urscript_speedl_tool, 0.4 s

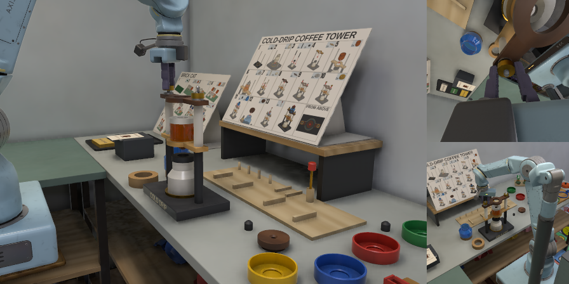R -109 62 977, 0 100 0, -25 0 -97, 26. Camera 1146, 0 21 98, 100 0 0

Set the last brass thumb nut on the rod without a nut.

speedl(in_tool([0.015, 0.005, -0.001, 0.00, 0.00, 1.14]), a=5)
rq_move(194)
